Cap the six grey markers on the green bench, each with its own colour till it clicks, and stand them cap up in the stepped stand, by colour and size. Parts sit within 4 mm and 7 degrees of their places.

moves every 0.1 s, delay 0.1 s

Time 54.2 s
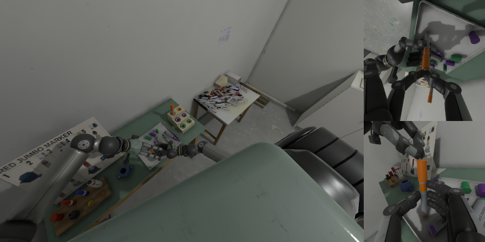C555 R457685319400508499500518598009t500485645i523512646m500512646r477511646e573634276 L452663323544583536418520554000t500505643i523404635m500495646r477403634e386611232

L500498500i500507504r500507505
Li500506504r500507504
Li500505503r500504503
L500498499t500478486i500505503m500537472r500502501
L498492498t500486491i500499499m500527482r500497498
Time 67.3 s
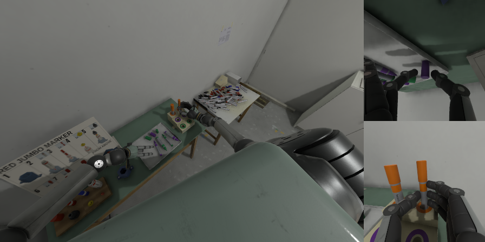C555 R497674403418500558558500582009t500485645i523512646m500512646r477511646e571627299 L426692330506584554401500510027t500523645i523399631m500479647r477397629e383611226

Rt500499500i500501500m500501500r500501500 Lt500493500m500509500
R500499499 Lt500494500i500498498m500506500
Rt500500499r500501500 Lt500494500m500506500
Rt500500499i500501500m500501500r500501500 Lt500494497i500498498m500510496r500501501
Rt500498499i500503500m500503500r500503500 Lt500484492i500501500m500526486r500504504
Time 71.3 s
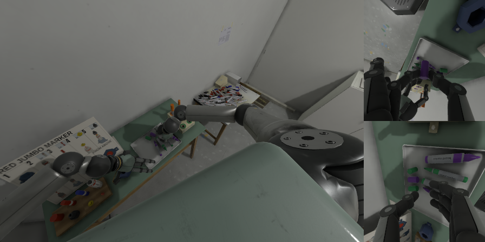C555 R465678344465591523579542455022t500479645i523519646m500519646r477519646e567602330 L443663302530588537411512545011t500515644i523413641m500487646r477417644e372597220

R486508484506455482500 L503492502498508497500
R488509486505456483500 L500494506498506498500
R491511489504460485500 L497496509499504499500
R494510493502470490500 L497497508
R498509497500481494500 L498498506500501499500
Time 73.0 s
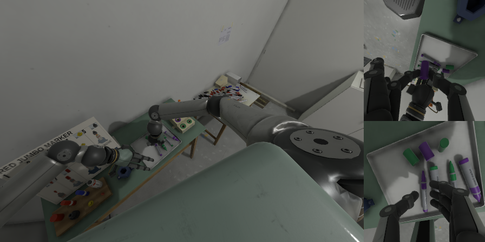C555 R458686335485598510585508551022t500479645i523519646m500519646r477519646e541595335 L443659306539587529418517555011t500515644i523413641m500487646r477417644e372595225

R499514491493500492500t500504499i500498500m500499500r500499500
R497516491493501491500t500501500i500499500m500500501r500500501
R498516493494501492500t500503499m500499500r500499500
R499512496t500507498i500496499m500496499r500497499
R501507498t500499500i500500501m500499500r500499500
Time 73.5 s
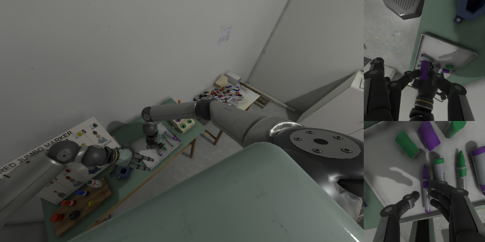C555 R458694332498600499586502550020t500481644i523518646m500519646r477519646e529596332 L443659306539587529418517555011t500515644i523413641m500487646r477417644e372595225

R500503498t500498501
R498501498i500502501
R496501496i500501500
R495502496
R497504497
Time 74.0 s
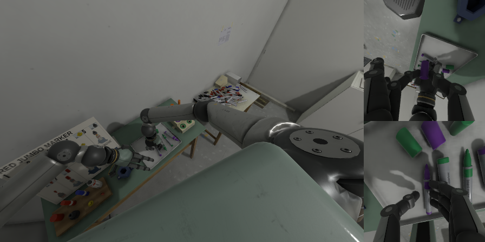C555 R456695331498600499586502550019t500481645i523518647m500518646r477518646e526597331 L443659306539587530418517555011t500515644i523413641m500487646r477417644e372595225

R499506498
R500507498
R501504499
R502501500500500500500
hold
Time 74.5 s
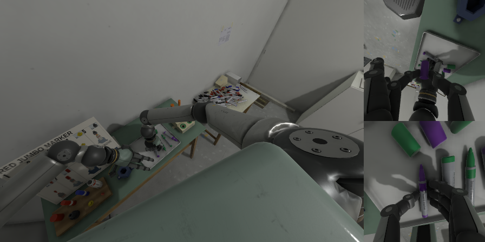C555 R455697330498600499586502550019t500481645i523518647m500518646r477518646e525598329 L443659306539587530418517555011t500515644i523413641m500487646r477417644e372595225

hold
Rt500502500i500498500m500499500r500499500
Rt500505500i500495500m500496500r500496500
hold
Rt500505500i500495500m500496500r500496500
Rt500501500i500495500m500496500r500496500
Ri500499500m500501500r500501500
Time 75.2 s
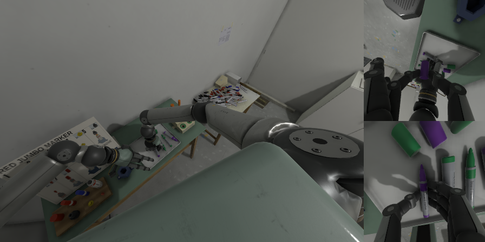C555 R455697330498600499586502550013t500484645i523514647m500515646r477515646e525598329 L443659306539587530418517555011t500515644i523413641m500487646r477417644e372595225

Rt500511495i500495498m500495498r500496498
Rt500522489i500490496m500490496r500491496
R502500499t500529484i500486494m500485494r500485494
R502490499500501500500t500527485i500486494 L498499498
R503479497500504501500t500526486 L495499497
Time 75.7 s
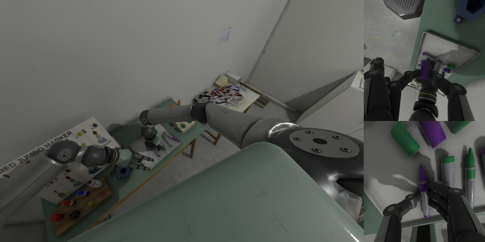C555 R455697330498600499586502550009t500486644i523513646m500513646r477514646e525598329 L443659306539587529418517555011t500515644i523413641m500487646r477417644e372595225

R506478490499514504500 L493498497500501500500
R511483482498525507500 L491498497
R514485480497535510500 L490497500500501500500
R514486481495541511500 L492495503
R514488482492545512500 L496494507500502499500
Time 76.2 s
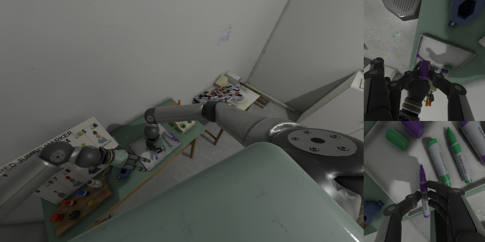C555 R459688324489599499598511517009t500486644i523513646m500513646r477513646e539600332 L438658305539587529419518556011t500515644i523413641m500487646r477417644e370593223

R513489484489547513500 L500495510500502499500
R512490486486548513500 L503495512500502499500
R512492488484548513500 L506496512
R512493489482546513500 L506497510500501500500
R511493490480545513500 L507496510
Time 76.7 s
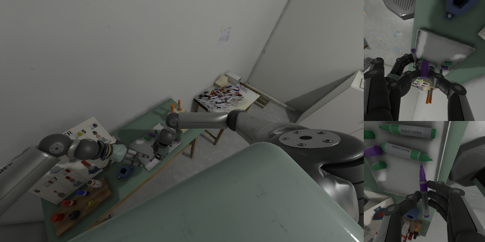C555 R464682316465593499569525432009t500486644i523513646m500513646r477513646e565609324 L438656310542587528421519559011t500515644i523413641m500487646r477417644e371593227

R509494492478543512500 L507496510501501500500
R508495492476541512500 L508497509501501499500
R508496493475539513500 L507498509500501499500
R508496494473538513500e533507468 L508498509
R508497495470538512500 L509498509500501500500
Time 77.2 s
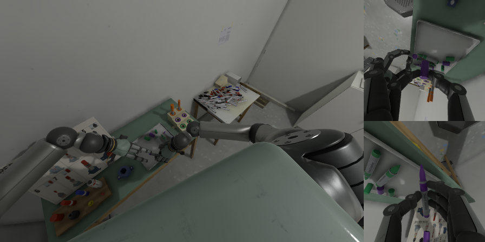C555 R468679311443582498493493401009t500486644i523513646m500513646r477513646e587614310 L441655316543586527423520560011t500515644i523413641m500487646r477417644e373594234

R507497496467538513500 L509499509
R506497497466535513500 L508499508500501500500
R506499498464533513500 L509499508
R505499499461532513500 L509499508501501499500
R504499500460530513500 L509499508
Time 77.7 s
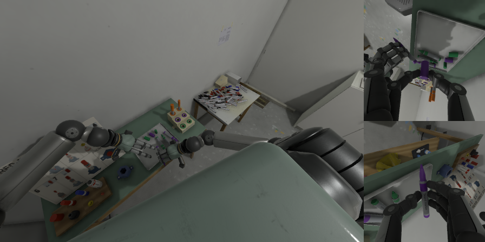C555 R471677310424565498445433450009t500486644i523513646m500513646r477513646e599616293 L446654321544586526424520562011t500515644i523413641m500487646r477417644e376595241

R503500501458528512500 L509500507
R503501502456527512500 L510500507
R502502504456524512500 L510501507500501500500
R501503506455521513500 L510501507
R499503509454518513500 L510501506
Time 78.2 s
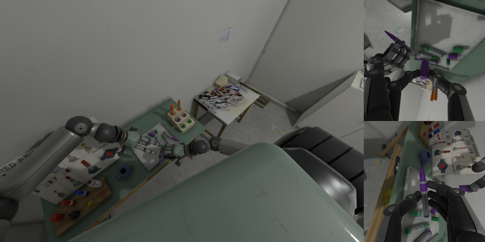C555 R473677312410543498460419543009t500486644i523513646m500513646r477513646e601620281 L451654326545585526425520563011t500515644i523413641m500487646r477417644e379596246

R497505511453516512500 L510502506500500499500
R495507516453514512500 L511502506
R493508519454511512500 L511503505
R492508521461507510500 L510503504500501500500
R491508521470505507500 L509503503
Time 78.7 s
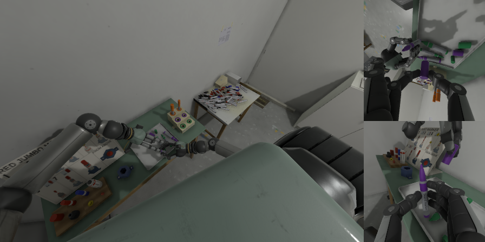C555 R471680320402517498495482598009t500486644i523513646m500513646r477513646e590628276 L457656330546585526425521563011t500515644i523413641m500487646r477417644e383598251

R493507516480503505500 L506503501
R495506509489501503500 L503503499
R498503504495500501500
Rt500525487i500485493m500485494
hold
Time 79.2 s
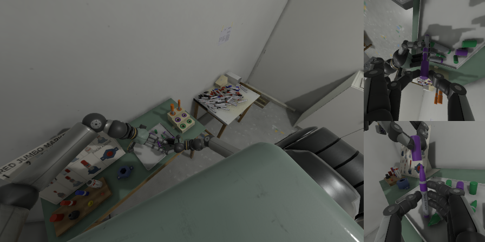C555 R468684327400508498499517599009t500486644i523513646m500513646r477513646e579631281 L460658331546585525426521564011t500515644i523413641m500487646r477417644e385599252

R500500499
hold
L500500499
Lm500540473r500494496
hold
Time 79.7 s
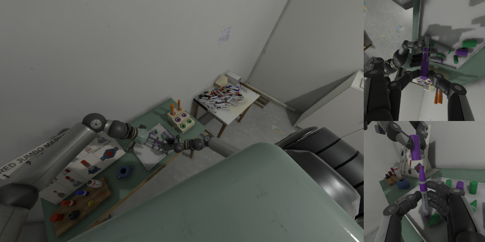C555 R467684328400508498499517599009t500486644i523512646m500513646r477513646e579631281 L460658331546585525426521564011t500515644i523413641m500487646r477417644e385599252

hold
hold
R500499499
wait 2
R500502498 L504503501501500500500
R500504498 L508507503502500500500
R500504498 L508506502502500500500
R501502499 L505503501
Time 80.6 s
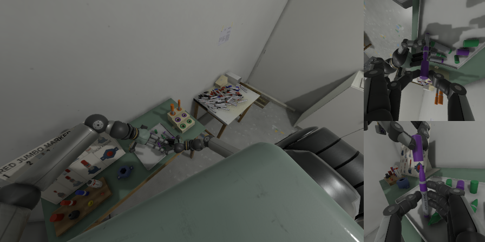C555 R467685327400508498499517599009t500486644i523512646m500513646r477513646e579631282 L462660332546585526426521564011t500515644i523413641m500487646r477416643e386600253

R501501499 L502502500501500500500
L500503499
L500505498
L500508498
L501511497
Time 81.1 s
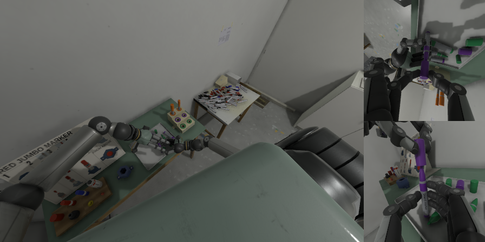C555 R467685327400507498499517599009t500486644i523512646m500513646r477513646e578631282 L463662332546584527426520564011t500515644i523413641m500487646r477416643e387601252

L502512497
L502513496
L501513497
L501513497
L501513496
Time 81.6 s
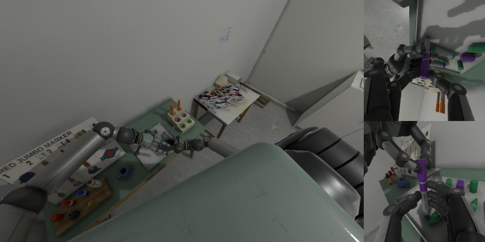C555 R467685327400507498499517599009t500486644i523512646m500513646r477513646e578631282 L463669331546584527426520564011t500515644i523413641m500487646r477416643e388604251

L501516495
L500517494499500501500m500539474
L500517494
hold
hold
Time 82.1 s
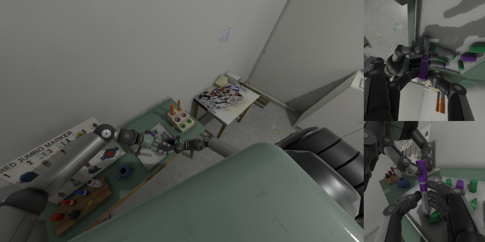C555 R467685328400507498500517599009t500486644i523513646m500513646r477513646e578631283 L463670332547583529426519564010t500513643i523413641m500485645r477416643e388605250

L500515494
L500514494
L500508495
L499501496
Rt500524487i500486494r500485493 L500498497
L500496499
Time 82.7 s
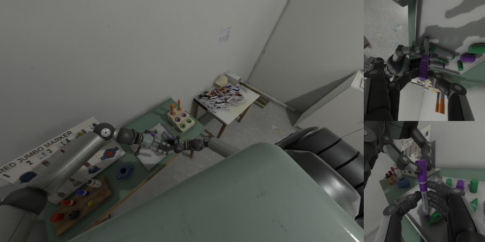C555 R467685328400507498499517599009t500486644i523512646m500513646r477513646e578631283 L463669332546584528426519564011t500513643i523413641m500485645r477416643e388605250

L501495499
L501496499
hold
hold
L500499499
Lm500540476
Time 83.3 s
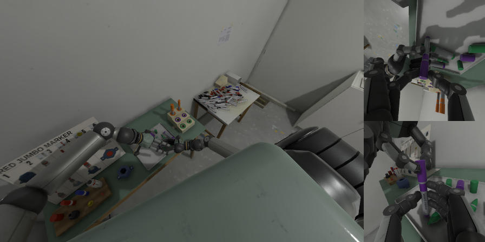C555 R467685327400507498499517599009t500486644i523512646m500513646r477513646e578631282 L463669331546585528426519564011t500514643i523413641m500486645r477416643e388604250

hold
hold
L500499499
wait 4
Lt500486494m500522490r500497498
Lt500501500m500501500r500499500
Lm500499500
hold
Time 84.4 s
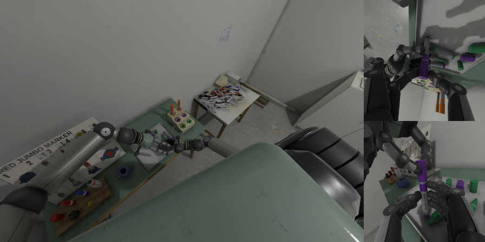C555 R467685327400507498499517599009t500486644i523512646m500513646r477513646e578631282 L463669331546584528426519564014t500516644i523413641m500484647r477417644e388604250

Lt500500499
Lt500501500i500499499m500499500
Lt500504500i500497498m500496500r500497498
Lt500504500m500495500
Lm500497500r500498499
Li500494496r500492495
L498493498t500502501i500492494r500490493
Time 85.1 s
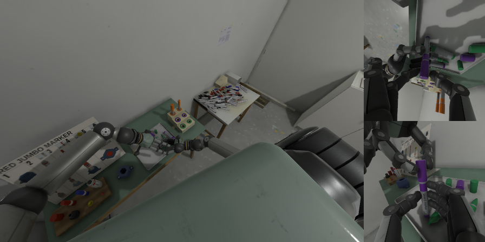C555 R467685327400507498499517599009t500486644i523512646m500513646r477513646e578631282 L463669331546584528426519564023t500520644i523410639m500479647r477413641e388604250

L493480496r500490492
L494472489497492497500i500494495r500492494
L503472478492479492500i500494495r500493494
R502497497500501499500 L508479474488467487500r500493494
R504489496500502500500 L507485480485459483500i500497497r500494494
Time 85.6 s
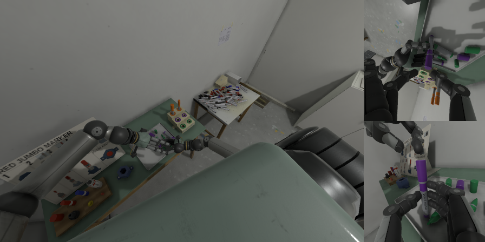C555 R467685327400507498499517599009t500486644i523512646m500513646r477513646e578631282 L462659326546584530418527551025t500522645i523401632m500479647r477403634e385603246

R511480501501504501500 L504493489483456480500r500496496
R523474510503507501500 L502499497483456478500i500499499r500496496
R532473520504510501500t500524488i500487495m500485493 L501504503483456477500i500497497r500498498
R534476529503510501500 L500508507483456476500
R532480535503510502500 L498511511483458474500
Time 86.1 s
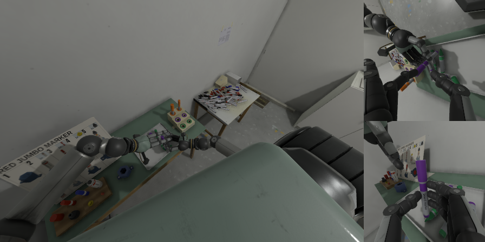C555 R477675332401507509510514599009t500486644i523512646m500513646r477513646e588629273 L464656322547577543428562469025t500522645i523400631m500479647r477401633e386611233

R532482540503510502500 L496513514483458472500r500498498
R529486540503509501500 L495515518484460472500
R528487542503509501500 L493517520484462471500
R527490544503510501500 L492519524484463470500r500497498
R526492545503510501500 L490521528485465470500
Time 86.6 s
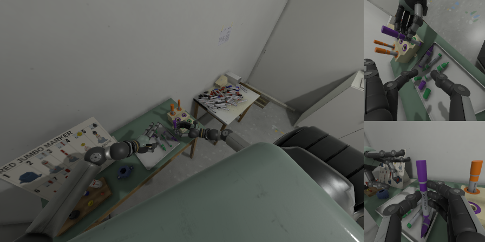C555 R494666354404504527527509596009t500486644i523513646m500513646r477513645e593626273 L462664332547568556509559420025t500522645i523400631m500479647r477404634e396622223

R524494546503509500500 L488523531486467471500r500496497
R521496547503509500500 L486523534487471472500r500495496
R515501546502509500500 L485522534489476476500
R510505545502509500500 L485521532492482482500
R504507535502506500500 L488517525495488488500
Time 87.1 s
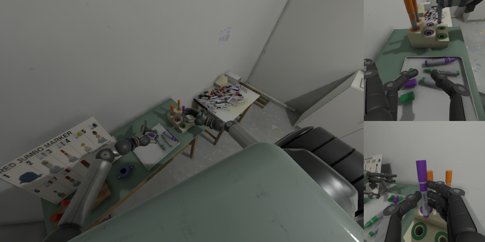C555 R506665380410502543543504590009t500486644i523513646m500513646r477513645e590626283 L454676349546560566575514435025t500522645i523400631m500479647r477398630e411630227

R499508521501504500500 L492512516497493493500
R497506510 L496507508499496497500
R498502501
L499500498500500500500
L499499498
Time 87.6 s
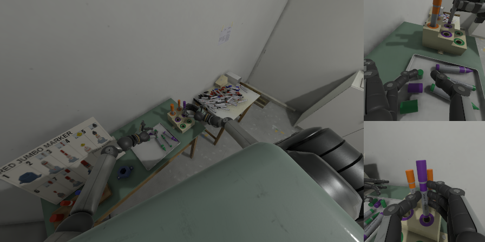C555 R507668392413501549549503587009t500486644i523513646m500513646r477513645e584626291 L451683358545558568584500445025t500522645i523400631m500479647r477397629e416630233

hold
hold
hold
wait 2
L499499498
hold
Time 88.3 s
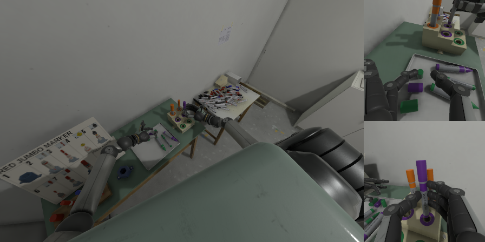C555 R507668392413501549549503587009t500486644i523513646m500513646r477513645e584626291 L451683358545558568583500445025t500522645i523400631m500479647r477397629e415630233

hold
hold
R499500499502500500500 L498504503
R498502499503500500500 L497509507501499500500
R499505499 L498511508
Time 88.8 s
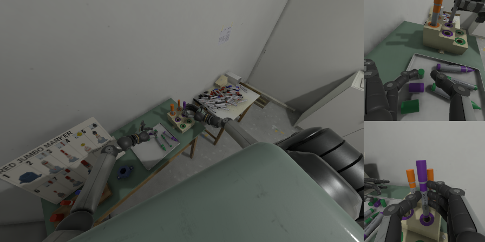C555 R507669392413500549549502587009t500486644i523513646m500513646r477513645e584626291 L450684359545558568583500445025t500522645i523400631m500479647r477397629e415629234

R500506499 L500510505500499500500
R500507499 L501505502
R499507498 L500502499
R499504498
hold
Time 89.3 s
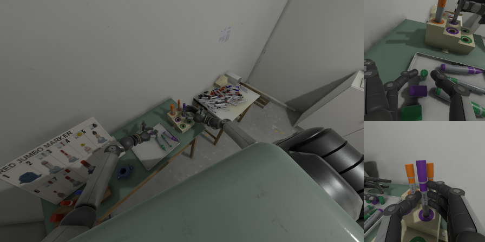C555 R506673392413500549549501587009t500486644i523513646m500513646r477513645e582626293 L450688361544557569584500446025t500522645i523400631m500479647r477397629e417629237

hold
R500503499 L500503500
R500508499 L501508501500500499500
R500510499 L501509501
R500509499 L501507501
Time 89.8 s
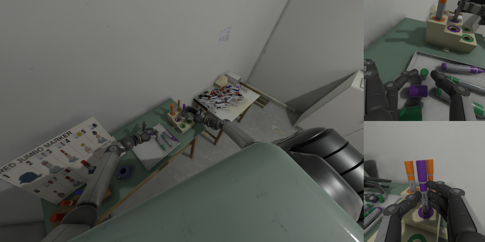C555 R506676392413500549549501587009t500486644i523513646m500513646r477513645e581625295 L450690362545557569584499446025t500522645i523400631m500479647r477397629e418629238

R499506499 L501504501
R499504498 L501502500
hold
hold
R500499499
hold
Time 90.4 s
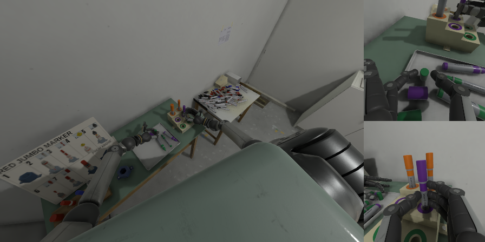C555 R506679392413500549549501587009t500486644i523513646m500512646r477513645e579625297 L451692362545557569584499446025t500522645i523400631m500479647r477397629e419629240

hold
Rt500519491i500489496m500488495r500490496 Lt500499500i500498498m500502500
Rt500507498i500496499m500496499r500496499 Lt500495500m500505500
Rt500499500i500501500m500501500r500501500 Lt500492500m500509500
Lt500495500m500505500
Ri500501500m500501500r500501500 Lt500495500i500497497m500505500
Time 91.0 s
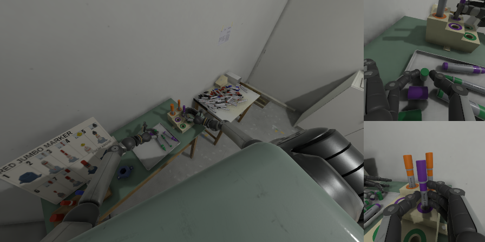C555 R507679392413500549549501587012t500484645i523514646m500514646r477514646e579625297 L451692362545557569584499446016t500518645i523401632m500484647r477397629e419629240

Rt500500499i500501500m500501500r500501500 Lt500495498m500509496r500501501
Rt500498500i500503500m500503500r500503500 Lt500484493i500500499m500525487r500504503
Rt500497500i500504500m500504500r500504500 Lt500475487i500503502m500538476r500506505
Rt500497500i500503500m500503500r500503500 Lt500473485i500505504m500539474r500506505
Ri500502500r500501500 Lt500473485i500504503m500539475r500506505
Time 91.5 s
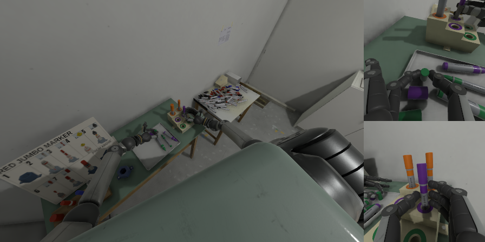C555 R507679392413500549549501587017t500482645i523517646m500517646r477517646e579625297 L451692362545557569584499446011t500516644i523405636m500487646r477402633e419629240

R500498498t500498500m500501500r500501500 Li500503502r500506505
R507494494i500501500m500501500 L499495498i500502501r500507505
R514490490502500498500i500501500r500501501 L499489497i500501500r500507505
R515489487512500490500t500499500m500501500r500501501 L498484496
R511489487522499481500 L499481495e492499495
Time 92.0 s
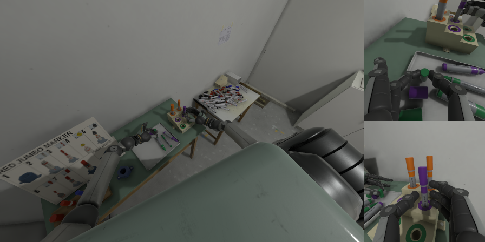C555 R511677389413501549549496587021t500480645i523519647m500519646r477519646e583625293 L451690362545557569584499446011t500515644i523415642m500487646r477411640e418629239

R503492487530497473500 L500482493
R497494487535496468500e530486492 L501485491
R494495486536494467500e528484497 L503488489r500499499
R492496486536492467500 L504488487
R490497486537489467500 L505488485500501499500r500500499
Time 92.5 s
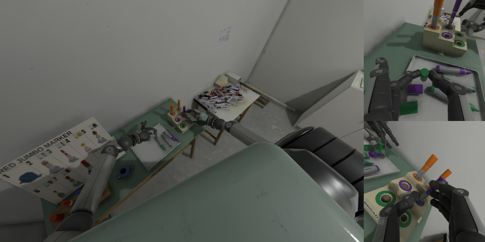C555 R511674383415520548520427565022t500479645i523519647m500519646r477519647e598620286 L451682358545557569584499446011t500515644i523416643m500487646r477412641e415630234

R489496486536487466500 L505488484r500503502
R488497486536485466500 L504488484499501499500r500505503
R487498485535483467500 L503488483499502500500
R486498486534481467500 L504487482
R486498486533479467500 L504488481499501499500
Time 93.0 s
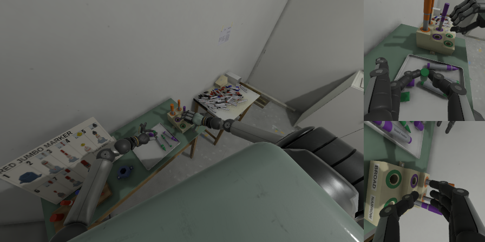C555 R504673376421540546455411502022t500479645i523519647m500519646r477519647e608610291 L454675350546558567583498444011t500515644i523416643m500487646r477416643e413631226

R486498486532477468500 L504488481499502499500
R486499486531475469500 L504488481499502499500
R485499487530473469500 L504488480499502499500
R485499487529471469500 L504488479499502499500
R484500486528469470500 L503488479499502499500
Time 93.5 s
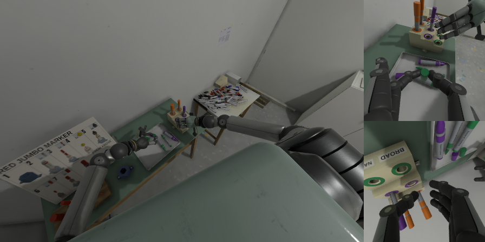C555 R497674369431560541433468433022t500479645i523519647m500519646r477519647e608603301 L456669339549558565581496442011t500515644i523416643m500487646r477417643e411631218

R484501486526468471500 L503489479498502499500
R484500487525467472500 L503489479498502499500
R484500487524465472500 L502490478498503499500
R484501487522464473500 L502490479499503498500
R485502488521463474500 L502490479499503498500
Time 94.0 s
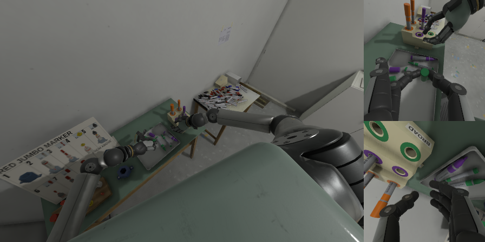C555 R489675362444576534489534406022t500479645i523519647m500519646r477519647e601601312 L458663328553560561579493439011t500515644i523416643m500487646r477417643e408630211

R484502487519461474500 L502490478498503498500
R484502487518460475500 L500490478497504499500
R485503488516460476500 L498490480497504498500
R484504488515457476500 L496491481497505498500
R484504489513456478500 L493494489497505498500
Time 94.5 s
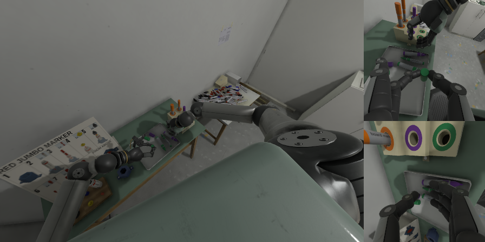C555 R481677355460588526570547447022t500479645i523519647m500519646r477519647e586600324 L458658317558560554574487434011t500515644i523416643m500487646r477417643e403627206

R485505489510457479500 L489497499497504498500
R486506489509455479500 L488500508498504498500
R487507491508454480500 L489502513498503499500
R489508492506455482500 L491503515
R490509493504459484500 L493503514499501500500
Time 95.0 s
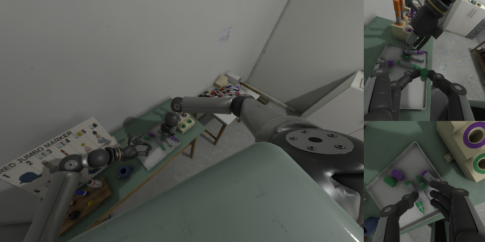C555 R473681350478596516594516530022t500479645i523519647m500519646r477519647e565595334 L453658319564561548569482430011t500515644i523416643m500487646r477417643e399624211

R495509495502470489500 L495503510
R498508497500481493500 L496501507
R500505498500491497500 L499500503
hold
hold
